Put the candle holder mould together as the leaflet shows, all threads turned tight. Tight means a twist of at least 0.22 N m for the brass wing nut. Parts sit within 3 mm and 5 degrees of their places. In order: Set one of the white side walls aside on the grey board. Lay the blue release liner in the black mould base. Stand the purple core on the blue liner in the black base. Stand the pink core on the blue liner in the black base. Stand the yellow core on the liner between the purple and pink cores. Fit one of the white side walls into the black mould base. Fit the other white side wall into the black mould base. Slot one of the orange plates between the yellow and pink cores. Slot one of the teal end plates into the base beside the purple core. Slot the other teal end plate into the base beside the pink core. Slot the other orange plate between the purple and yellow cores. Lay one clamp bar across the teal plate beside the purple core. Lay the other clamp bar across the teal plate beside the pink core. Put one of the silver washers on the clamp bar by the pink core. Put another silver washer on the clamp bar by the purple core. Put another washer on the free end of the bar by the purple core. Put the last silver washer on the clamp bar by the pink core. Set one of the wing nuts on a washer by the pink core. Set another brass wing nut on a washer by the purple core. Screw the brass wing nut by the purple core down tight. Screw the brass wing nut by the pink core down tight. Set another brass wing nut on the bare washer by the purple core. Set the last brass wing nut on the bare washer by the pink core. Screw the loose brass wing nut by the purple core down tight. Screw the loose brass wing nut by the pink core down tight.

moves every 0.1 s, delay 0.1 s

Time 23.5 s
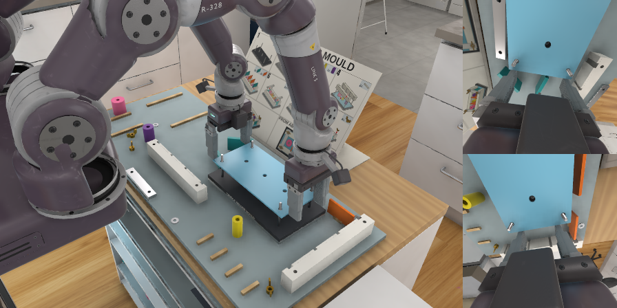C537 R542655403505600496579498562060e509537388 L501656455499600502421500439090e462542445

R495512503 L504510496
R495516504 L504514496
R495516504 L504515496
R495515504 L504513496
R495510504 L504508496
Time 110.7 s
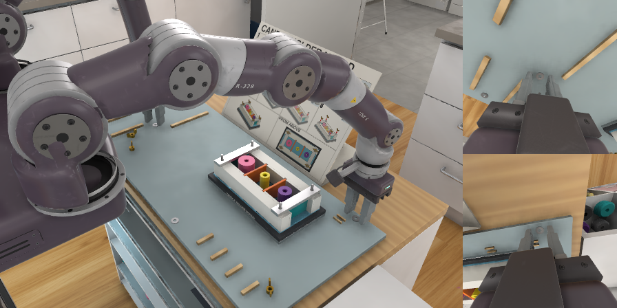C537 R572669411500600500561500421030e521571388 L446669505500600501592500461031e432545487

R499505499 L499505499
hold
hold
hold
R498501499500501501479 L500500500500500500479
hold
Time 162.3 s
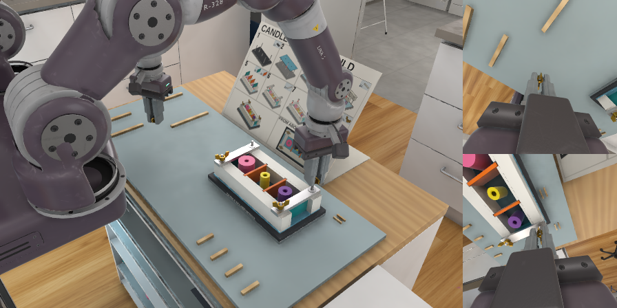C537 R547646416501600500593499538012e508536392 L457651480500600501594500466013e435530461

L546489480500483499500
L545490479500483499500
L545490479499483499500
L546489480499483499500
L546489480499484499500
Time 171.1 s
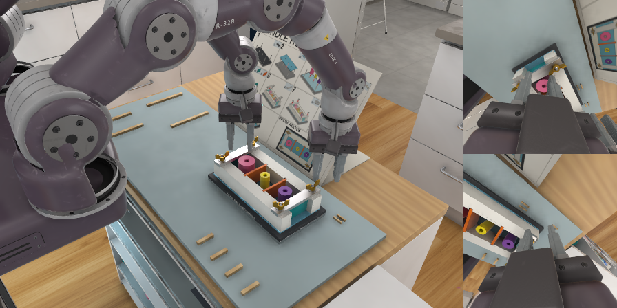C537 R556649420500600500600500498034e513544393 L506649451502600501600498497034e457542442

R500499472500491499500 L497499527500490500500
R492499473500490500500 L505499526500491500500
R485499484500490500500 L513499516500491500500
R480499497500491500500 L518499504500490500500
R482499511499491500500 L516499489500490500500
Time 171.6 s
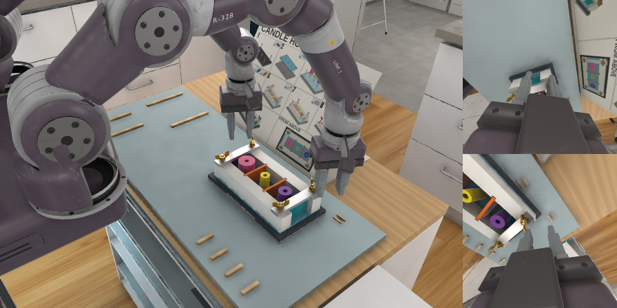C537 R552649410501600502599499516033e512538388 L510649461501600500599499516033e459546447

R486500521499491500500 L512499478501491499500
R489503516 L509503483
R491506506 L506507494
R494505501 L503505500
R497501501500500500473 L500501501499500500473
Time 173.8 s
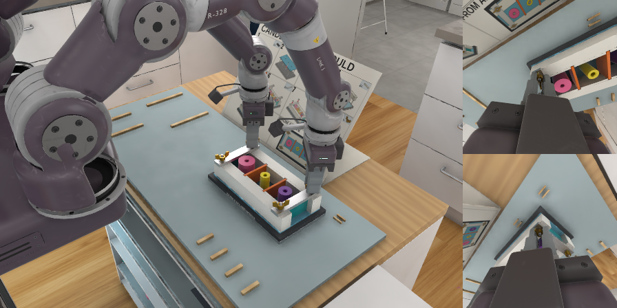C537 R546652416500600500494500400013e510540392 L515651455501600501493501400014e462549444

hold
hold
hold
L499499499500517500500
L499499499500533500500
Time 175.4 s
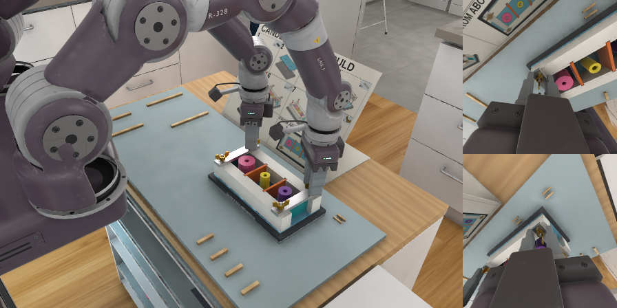C537 R546652416500600500514501401026e510540392 L515651455501600501486501401026e462549444

R499494500 L499494500
R498490500 L498490500
R497482499 L495481500
R495475498 L493473499500500500540
R492468495 L487467498500500500540
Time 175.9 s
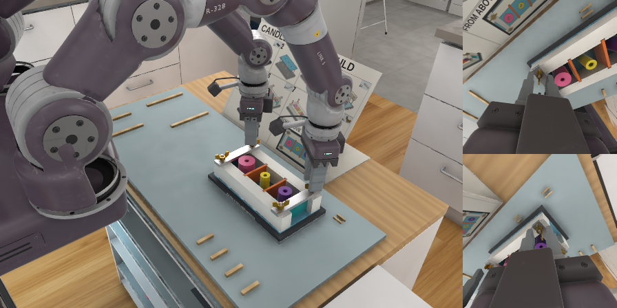C537 R546646416500600501514501401026e507534391 L514645455501600501486501401026e460542444

R488463493500500500540 L481464496499500500540
R483463490500500500540 L475466495499500500514
R479465488500500500533 L471469495
R477470487 L471474495
R477478486499500500500 L475481495
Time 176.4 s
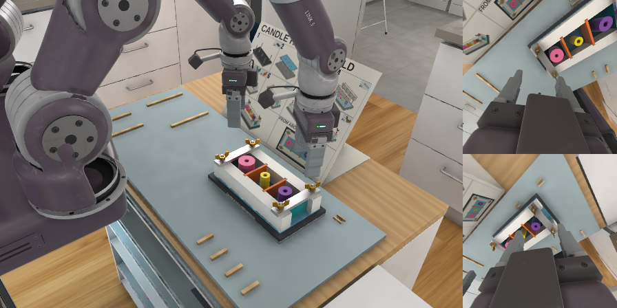C537 R538627410500600501514501401070e497517384 L503627453502600500486501401070e448524441

R481487488 L482488497
R485494491 L488493498
R490498495 L494497499
R495500497
R497500499 L499499500
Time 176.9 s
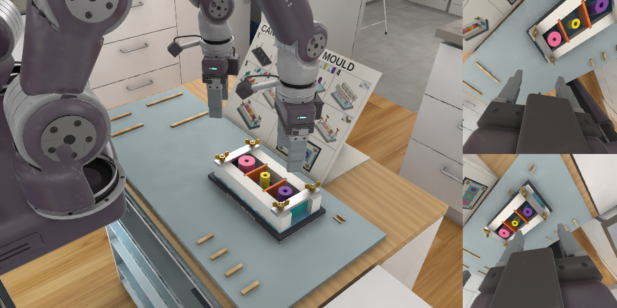C537 R530623405501600500514500401070e492512381 L496623451502600500486500401070e444520440

R498500499
hold
hold
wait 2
R498499501
hold
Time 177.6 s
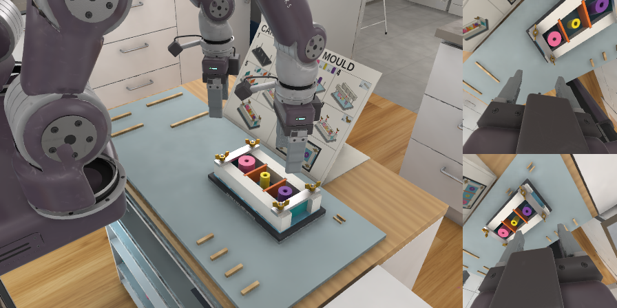C537 R530623405500600500514500401070e492512381 L496623451501600500486500401070e444520440

R498499501
hold
hold
hold
hold
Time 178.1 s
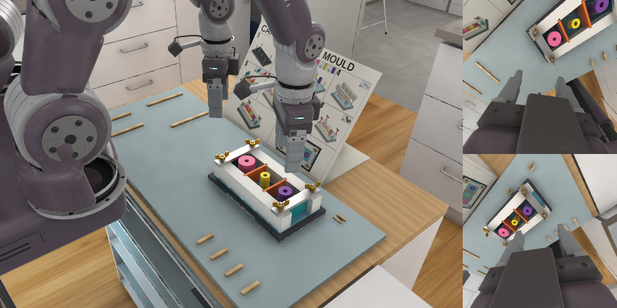C537 R530623406500600500514500401070e492512382 L496623451501600500486500401070e444520440

hold
hold
hold
hold
hold
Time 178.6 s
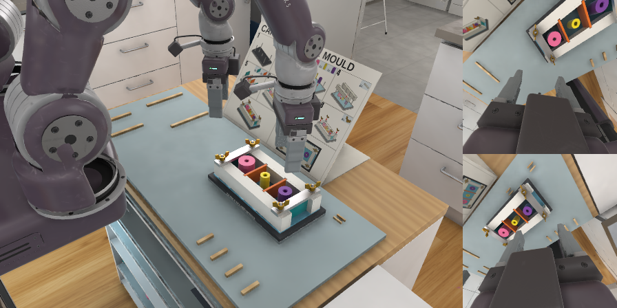C537 R530623406500600500514500401070e492512382 L496623451501600500486500401070e444520440

done
